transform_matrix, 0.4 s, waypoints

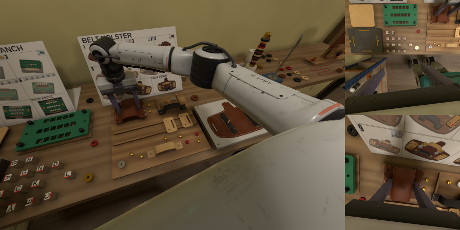R 564 -17 34, 0 0 -100, -14 -99 0, 73. L 300 309 314, 0 0 -100, 0 -100 0, 128. Base. Head -25 52. Camera 138 -32 471, 56 -26 -79, -43 -90 0
right matrix: 0.990 -0.139 -0.002 0.564 -0.139 -0.990 -0.002 -0.017 -0.002 0.003 -1.000 0.034; gripper: 0.073
left matrix: 1.000 0.002 0.001 0.300 0.002 -1.000 0.000 0.309 0.001 0.000 -1.000 0.314; gripper: 0.128
base: 0.000 0.000 0.000
head: -0.443 0.905

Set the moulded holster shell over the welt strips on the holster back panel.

right matrix: 0.990 -0.140 -0.002 0.546 -0.140 -0.990 -0.002 -0.049 -0.002 0.002 -1.000 0.082; gripper: 0.063
head: -0.441 0.904
